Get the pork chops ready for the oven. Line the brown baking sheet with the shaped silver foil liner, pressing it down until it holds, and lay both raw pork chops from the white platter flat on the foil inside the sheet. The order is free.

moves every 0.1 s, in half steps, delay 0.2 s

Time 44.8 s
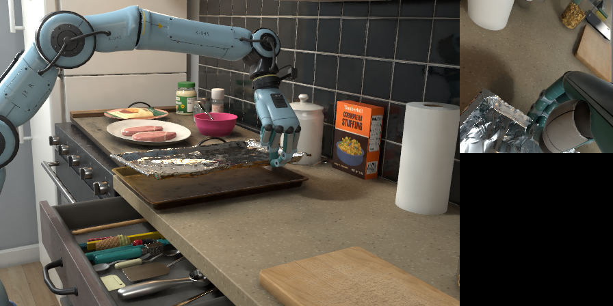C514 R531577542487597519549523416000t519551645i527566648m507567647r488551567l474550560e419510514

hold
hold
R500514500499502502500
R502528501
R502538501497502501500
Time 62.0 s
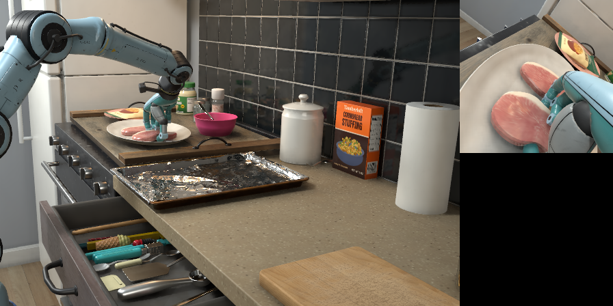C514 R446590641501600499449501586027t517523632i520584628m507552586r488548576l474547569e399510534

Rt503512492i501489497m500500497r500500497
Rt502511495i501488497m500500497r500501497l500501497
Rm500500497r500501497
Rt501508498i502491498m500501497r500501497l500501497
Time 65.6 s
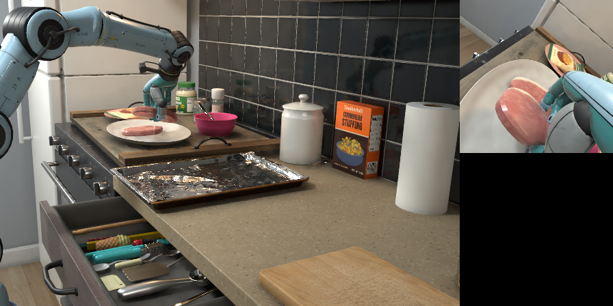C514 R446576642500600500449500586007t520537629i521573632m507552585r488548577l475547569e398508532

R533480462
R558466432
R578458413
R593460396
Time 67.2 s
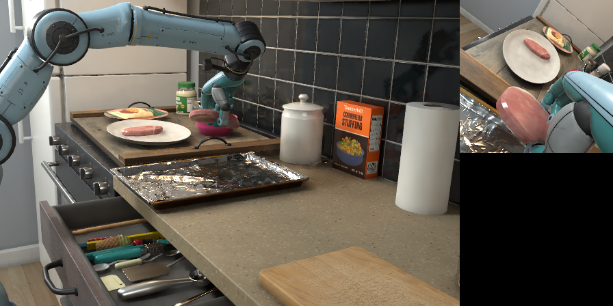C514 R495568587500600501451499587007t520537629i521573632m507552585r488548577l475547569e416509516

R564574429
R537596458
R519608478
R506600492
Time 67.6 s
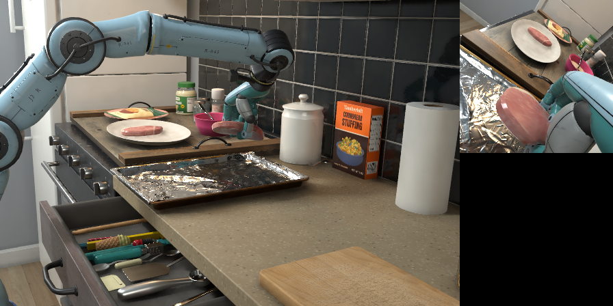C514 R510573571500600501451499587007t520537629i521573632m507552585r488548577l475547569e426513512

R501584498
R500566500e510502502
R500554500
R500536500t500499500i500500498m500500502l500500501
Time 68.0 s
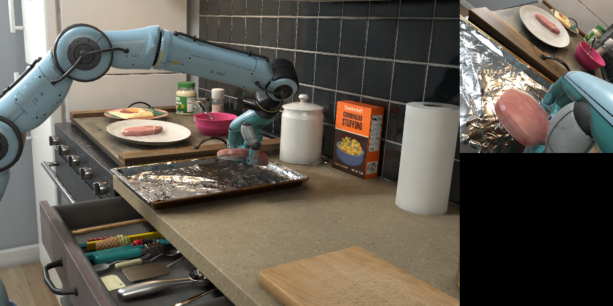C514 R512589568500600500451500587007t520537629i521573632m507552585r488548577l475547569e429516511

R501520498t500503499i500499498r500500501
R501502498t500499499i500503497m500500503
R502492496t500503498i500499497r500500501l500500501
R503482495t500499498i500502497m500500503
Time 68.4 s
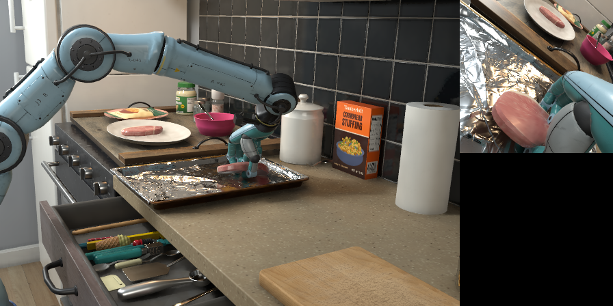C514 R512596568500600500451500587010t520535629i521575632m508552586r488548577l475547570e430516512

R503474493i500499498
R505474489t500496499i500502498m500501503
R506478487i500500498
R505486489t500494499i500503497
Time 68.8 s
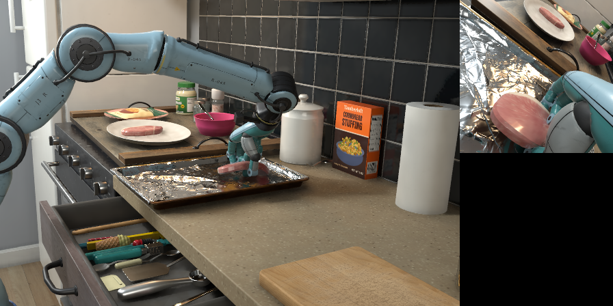C514 R513595568500600500451500587013t520534628i520579630m508551587r488548578l475547571e430516511

Rt499491499i499506498m499500501
Rt498488501i498510500
Rt495486508i497514508
Rt496483515i498511514m500500499
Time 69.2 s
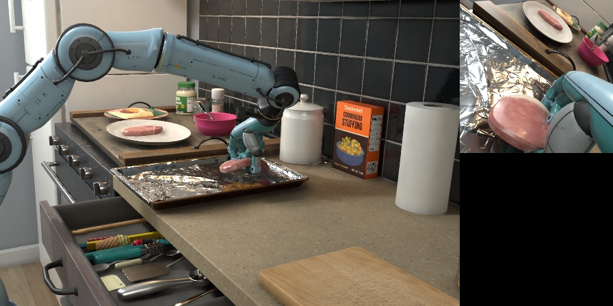C514 R513592566500600500451500587023t520527627i520584628m507552589r488548578l475547571e430516511

Rt497483517i499509518
Rt500489513i501502512
Rt503495507i501506507
Rt503497503i500509502
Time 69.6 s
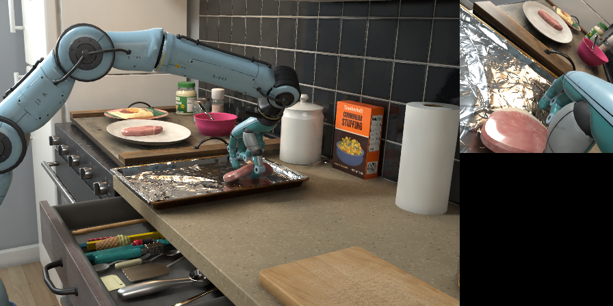C514 R514592566500600500451500587052t515506642i517600643m507552589r488548578l475547571e430516511

Rt504495501i500513501
Rt502493499i500512500
Rt501493499i500508500
Ri500504500
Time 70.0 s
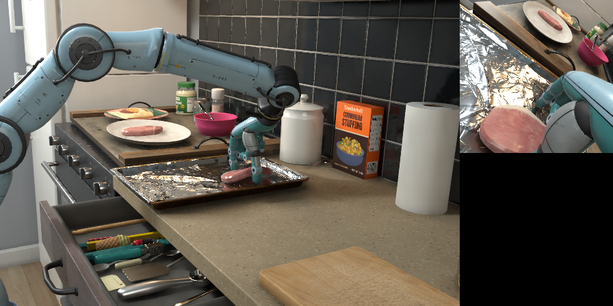C514 R514592566500600500451500587066t518497649i518610650m507552589r488548578l475547571e430516511

hold
R500498500
Rt500502500
hold
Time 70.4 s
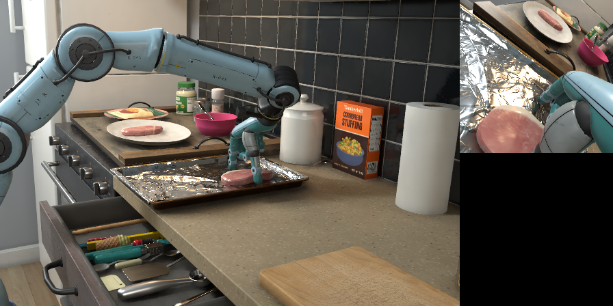C514 R514592566500600500451500587078t519489648i518619649m507552589r488548578l475547571e430516511

Rt499503500
hold
Rt499503501
R500496500
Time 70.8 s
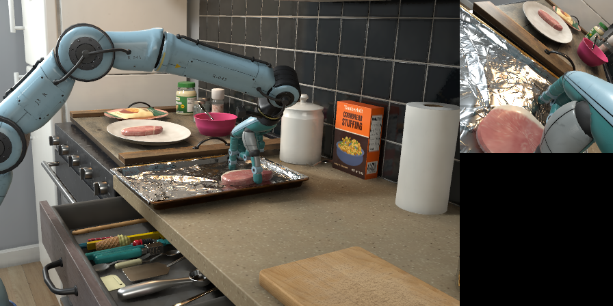C514 R514592566500600500451500587077t519491647i518619649m507552589r488548578l475547571e430516511

R500474500
R499444502
R499408502t499502500
R495386506t499502500
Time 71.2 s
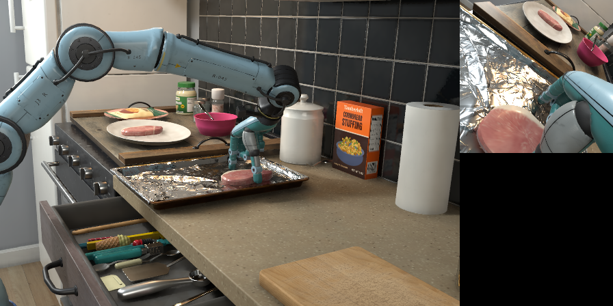C514 R514591566500600500451500587075t518492648i518619649m507552589r488548578l475547571e430516511

R480380524500502500500t500503500i500497500
R463386547500506500500
R437412579500512500500
R416442604499516502500t500503500i500499500
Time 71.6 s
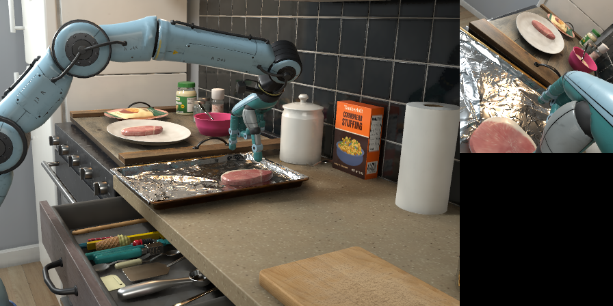C514 R513578566500600500451500587073t518495648i518618650m507552589r488548578l475547571e428513511

R400470623499518502500t500510501i500492501m501500497r500500498l500500498
R394482631502518501500t500499500i500501500m501500500r500500501l500499500
R391488632502518501500t500504500i500495500m500500499r500500499l500500499
R391490634503518499500t500494499i500504499m500500501r500500501l501500501
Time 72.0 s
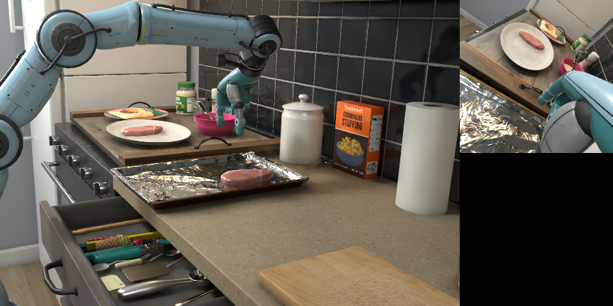C514 R502564581500600499458501591065t518500649i518613650m507552588r488548578l475547571e418509514

R391492634503518499500t500497499
R391492634503520499500
R391492634502520501500
R391492634502520501500
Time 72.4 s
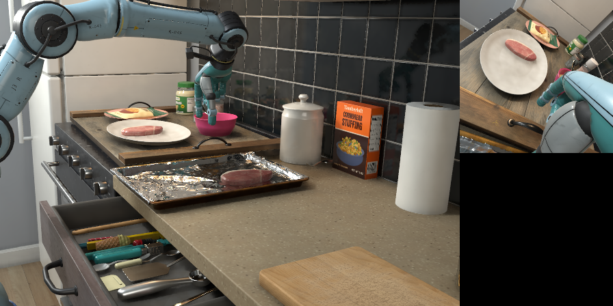C514 R485562602500600499467501594066t518498648i518613650m508552588r488548578l475547570e407505517

R391492634503518499500
R391492634503518499500
R392492631503518499500
R399494625503518499500
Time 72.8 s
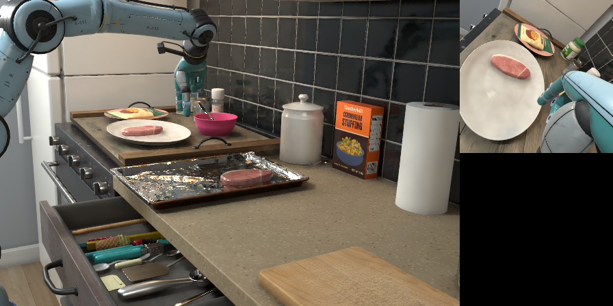C514 R468561623500600499477501597068t518497648i518615649m508552588r488548578l475547571e399504522

R415494606503516499500
R432494583503512499500
R458496551
R478500527502504501500
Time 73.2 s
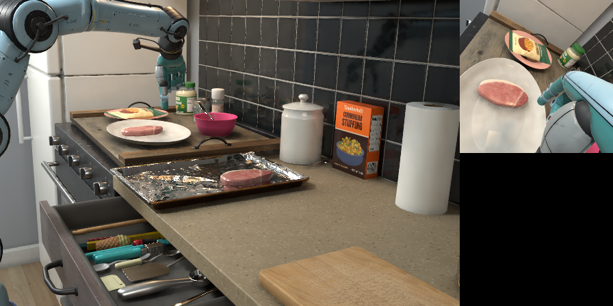C514 R452560643500600499487501599068t518497648i518615649m508552588r488548578l475547571e394504527

R493500510
hold
hold
hold
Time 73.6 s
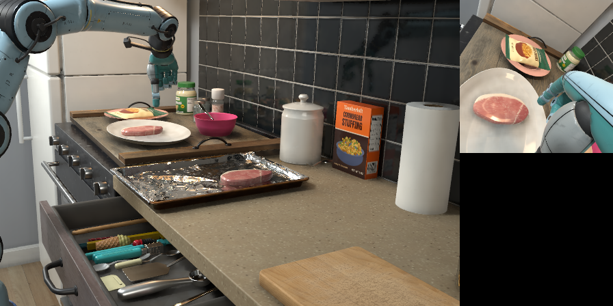C514 R446559649500600500490500599068t518497648i518615649m508552588r488548578l475547571e392504530

R487514514500488500500t500505500i500497500
R473530529500472500500t500506500i500496500
R453554553500454500500t500506500i500496500
R441568565500440500500t500504500i500496500
R440576567500440500500i500496500
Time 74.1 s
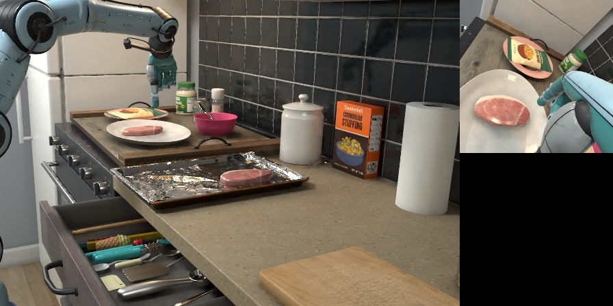C514 R445561651500600500485500599063t518501648i518612649m508552588r488548578l475547571e393505531

R449578558502448501500t500503500i500499500
R464576538501466503500t500510501i500492501m500500498r500500498l500500499
R482572520t500501500i500498500m500500501r499500500l500500501
R492564507t500505500i500495500m500500499r500500499l500500499
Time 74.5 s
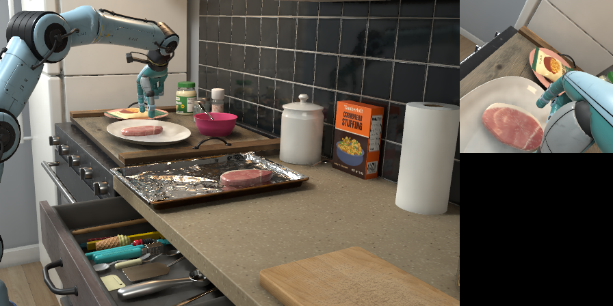C514 R436572661501600500456501590057t518505648i518608649m508552588r488548578l475547571e397511542

R497556501t500495499i500503499m500500501r500500501l500500501
R498538499500498500500
R500520500t500496500
hold
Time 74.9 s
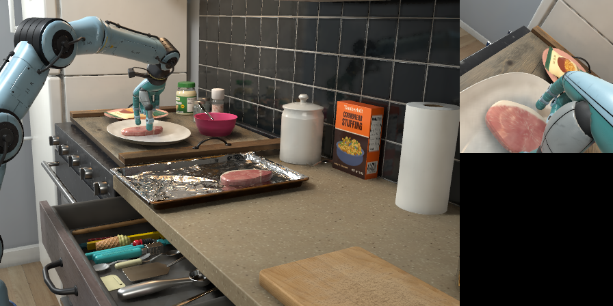C514 R434583663500600500449500586050t518509648i518603650m508552587r488548578l475547570e399514546

hold
hold
hold
R500508500
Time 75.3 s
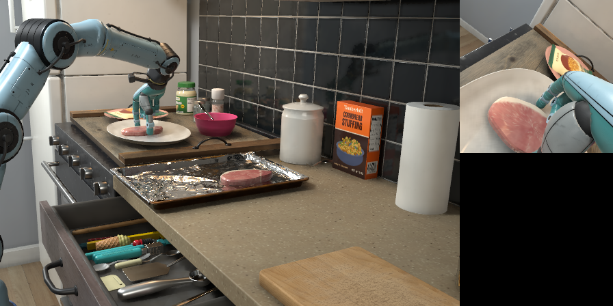C514 R434585663500600500448500586056t518505648i518606649m508552588r488548578l475547571e399514547

R500514500t500503500i500497500
R500518500t500506500i500494500
R500518500t500508496i500491494
R501524498t500511488i500488488
R500528500500500500500t500513485i501488483
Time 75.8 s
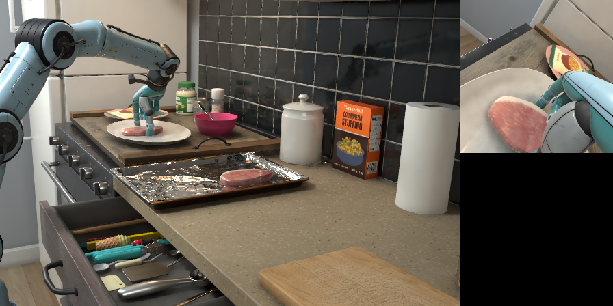C514 R434586663500600500448500586053t518507648i518605649m508552588r488548578l475547571e399514547

R498530499t501510487i502489486
R500524500t500510496i501490497l500500499
R500516500t502520490i503481492m500500497r500500497l500500497
Rt503527488i504475489m500500496r500500496l501500497
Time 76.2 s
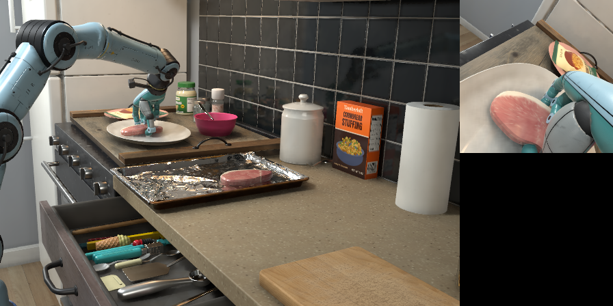C514 R434590663500600499448501586037t518518634i518594633m508552588r488548578l475547571e399515547

Rt503528487i505475487l501501497
Rt502519492i503483492m500500496r500500497l501501497
Rt502515496i503486495m500500497r500500497l501501497
Rt502512498i502488496m500500497r500500497l500500497
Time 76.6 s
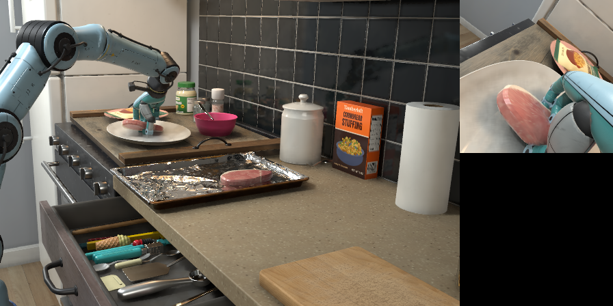C514 R434592663500600500448500586007t520539624i521575626m508552582r488548575l475547568e399515547

Rt501510498m500500497r500501497l500500497
Ri501492497m500501497r500501497
Rt500505499i501495499m500501497r500501497l500501497
Rt499503500i500496500r500501497
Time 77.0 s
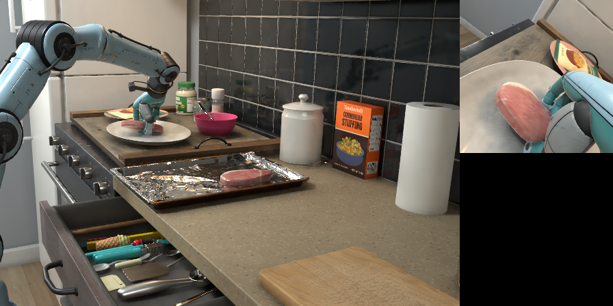C514 R434592663500600500448500586001t522543625i522570626m508553577r489548571l475548564e399515547

R500496500t499501501i499498501l500501498
R500484500m500499500r499501498l500501499
R500468500t500502500i500498500m500498502r499502500l500501500
R500450500t500502500i500498499m500498503r499501502l501500502
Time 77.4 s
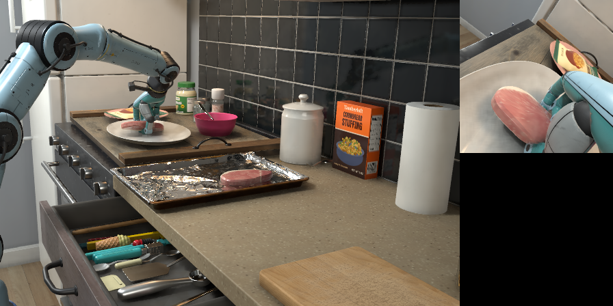C514 R434591663500600500448500586003t521542626i522570629m508555575r489549568l474549561e399515547

R500434500m500498504r500500504l501499503
R500428500t500502500i501498499m500499505r500499504l501498504
R500428500m500499505r500499504l500498504
R500444500m500500505r500499503
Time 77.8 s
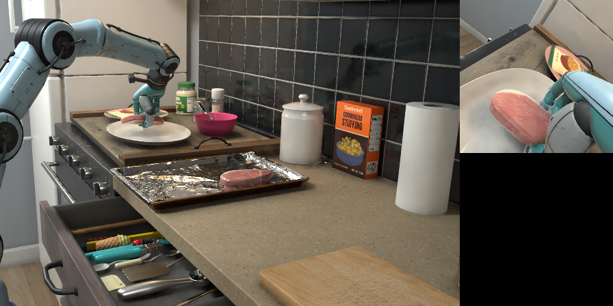C514 R434585663500600500448500586006t521539628i521573631m508553578r488550570l475549563e399514546

Rt500503499i500496498m500500504r500499503l500500503
Rm500500504l501500502
Rr500500502
Rt500503499m500500503l501500501
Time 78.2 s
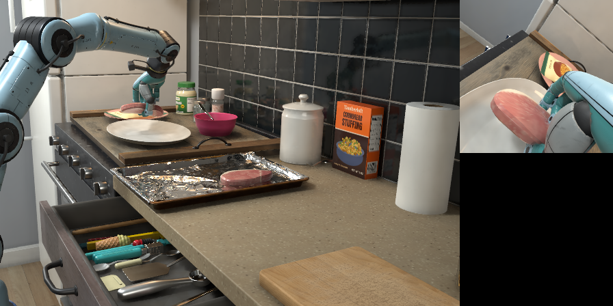C514 R434576663500600500448500586007t521539629i521575632m508552583r488548574l474547567e398513546

Ri501496498m500500503r500500501
R500496496l500500501
R507490477r500499501
R516480452
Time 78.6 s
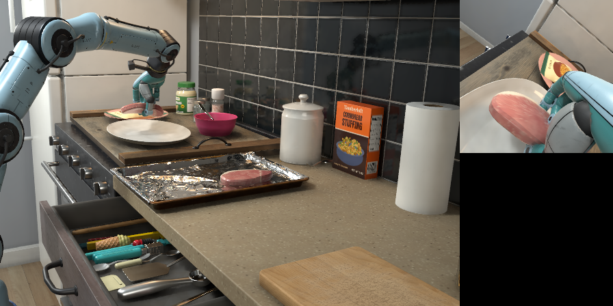C514 R434576663500600500448500586007t520538629i521575632m508551584r488549576l475547569e398513546

R527468418r500500501
R537460389
R543462366
R547468352
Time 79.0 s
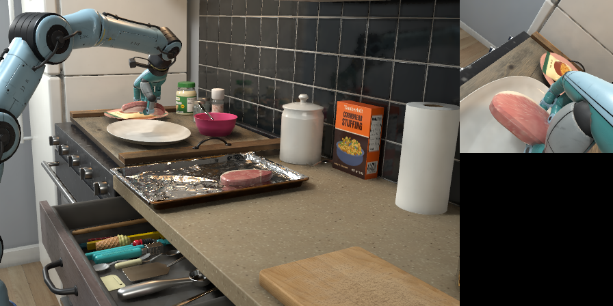C514 R436573655500600500448500586007t520538629i521575632m508551585r488548577l475547569e398511541

R548480346
R550488342497502501500
R550494342
R552498341
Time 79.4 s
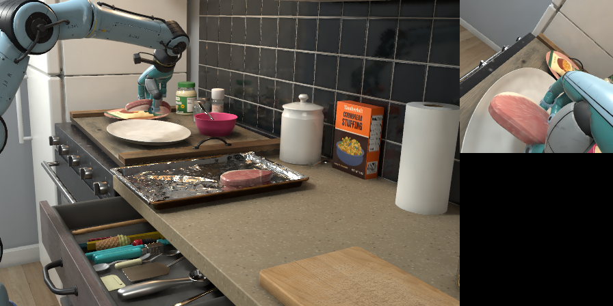C514 R444568633500600501449499586007t520538629i521575632m508551585r488548577l475547569e394505527

R552498343498502499500
R552498341
R551498340
R551500340
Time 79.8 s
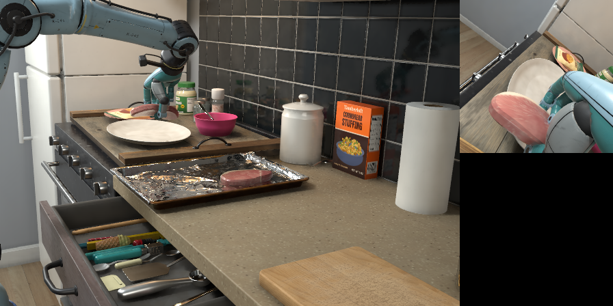C514 R452568608500600501450499586007t520538629i521575632m508551585r488548577l475547569e390501514

R550500342496502500500
R550502342
R549508344
R547522352
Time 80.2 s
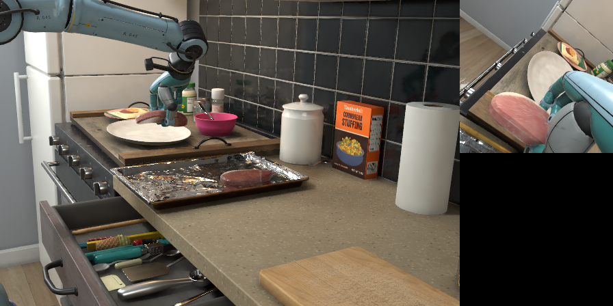C514 R460568583500600501451499587007t520538629i521575632m508551585r488548577l475547569e386499504

R540546377
R531574411
R518596447
R508606473
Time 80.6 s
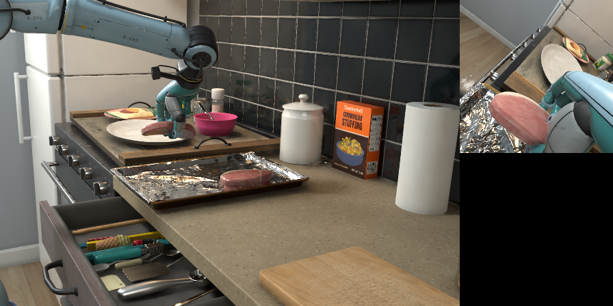C514 R467572561500600501451499587007t520538629i521575632m508551585r488548577l475547569e385499499

R503598488
R500584496
R501568498
R500556500t500503499m500500502
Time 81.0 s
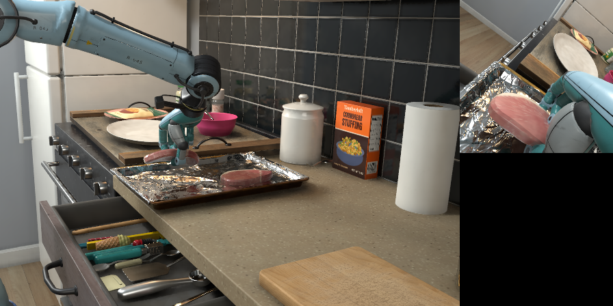C514 R469588557500600500451500587007t520538629i521575632m508551585r488548577l475547569e388500499

R500538500t500499500i500500498l500500501
Rt499491500i499507498m500501503r500500501
R501506498t499487499i498512498m500501503l500499501
Rt499488499i499511497
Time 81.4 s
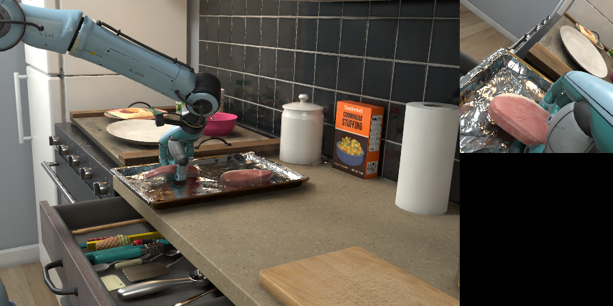C514 R469596556500600500451500587010t520536629i521577632m508551585r488548577l474547570e391502500

Rt499490500i499508498m500500502r500500501
R500500500t500493499i500503499
Rt500496498i500500501
Rt499497501i499500503
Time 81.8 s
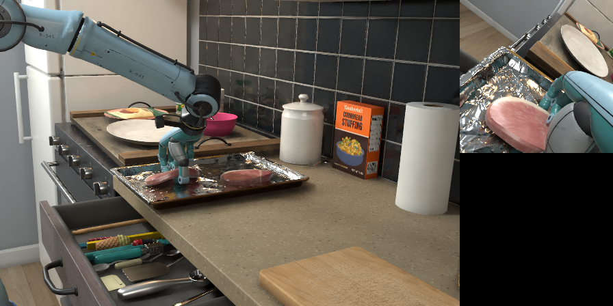C514 R469597556500600500451500587032t519522629i519590629m508552588r488548578l474546571e391502500

R500494500t498494509i499502508
R501488498t498497508i499501503
R503482495t496495509i499504507
R503480493500502500500t499496504i500503502
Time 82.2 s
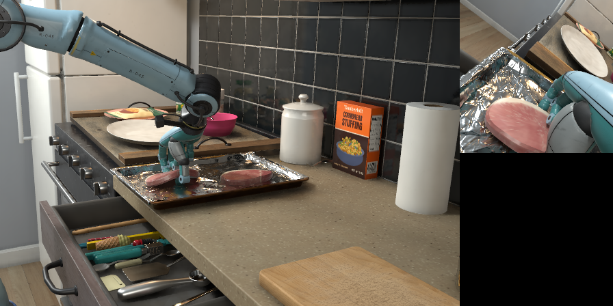C514 R469596556500600500451500587035t518518633i519590634m508552589r488548579l474546571e391502500

R505478489t499494506i500505507
R506480487t499499502i500501501
R505486489t500499503i500504506
Rt501501505i500505509
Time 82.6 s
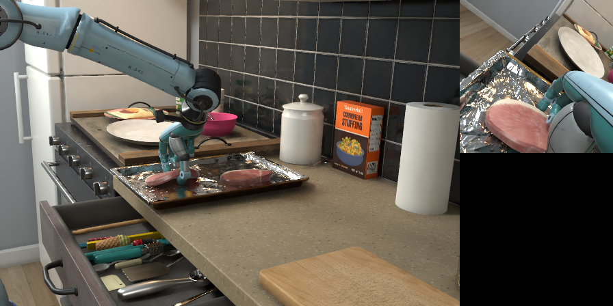C514 R469593555500600500451500587043t517512640i518595640m508552589r488548579l474546571e390501499

Rt503498506i500506508
Rt502497505i500509505
Rt504492502i500510501
Rt501488501i500512501
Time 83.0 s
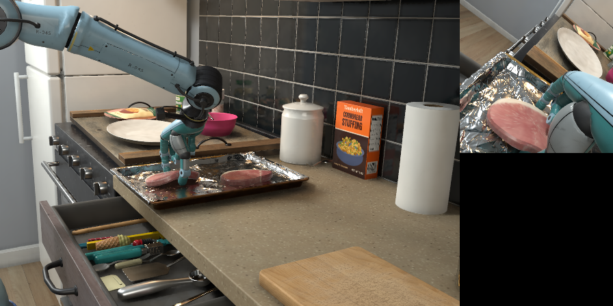C514 R470592554500600500452500587048t518511646i518602648m508552589r488548579l474546571e390501499

Rt503484500i500511500
Rt501487500
Rt498493500
Rt497499500
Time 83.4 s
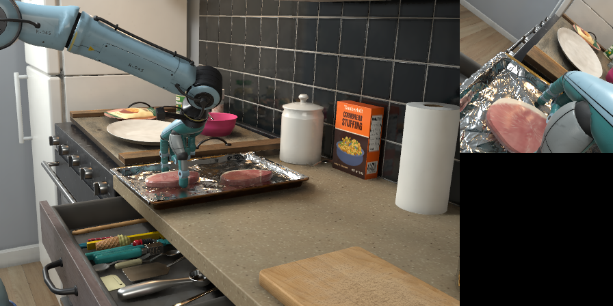C514 R470592554500600500452500587070t521496648i518617649m508552589r488548579l474546571e390501499

hold
hold
hold
R500472500
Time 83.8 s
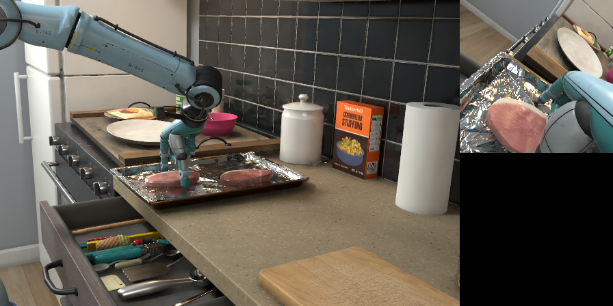C514 R470592554500600500452500587074t518493648i518619649m508552589r488548579l474546571e390501499

R500442500
R497406496500502500500
R492386489500506500500
R474376470500520500500
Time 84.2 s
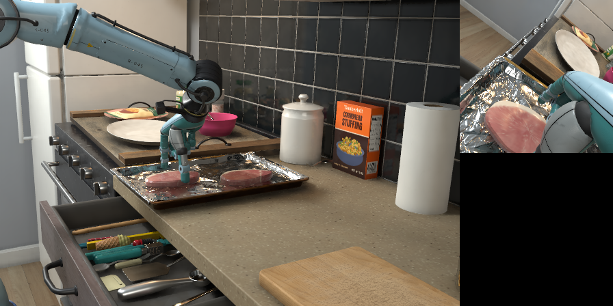C514 R470589554500600500452500587074t518493648i518619649m508552589r488548579l474546571e389501499

R457374451500534500500
R435378432500550500500
R425388420500556500500
R429406425500554500500
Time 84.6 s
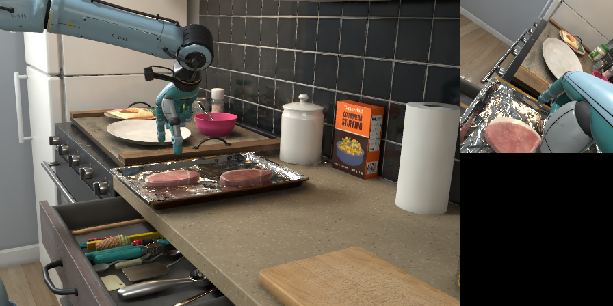C514 R466568549500600500462500592074t518493648i518619649m508552589r488548579l474546571e380498496

R442430440499544502500
R464456463499528502500
R483478481
hold
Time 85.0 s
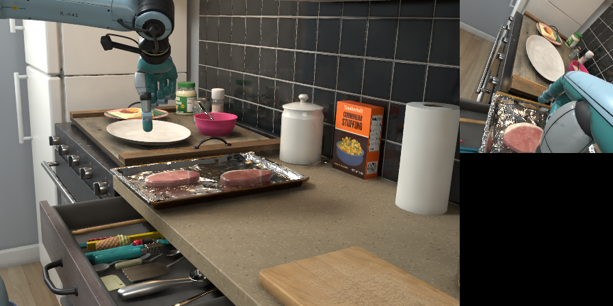C514 R455553538500600500489500599074t518493648i518619649m508552589r488548579l474546571e358497490

hold
hold
hold
hold
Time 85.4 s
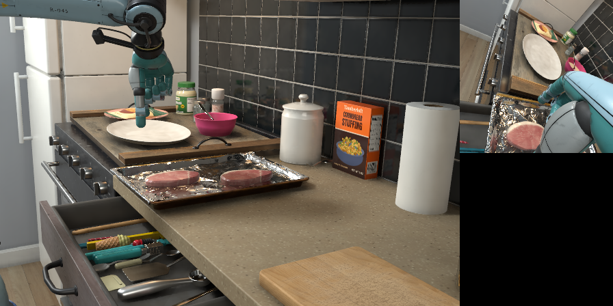C514 R454552537500600500493500600074t518493648i518619649m508552589r488548579l474546571e353497490

hold
hold
hold
hold
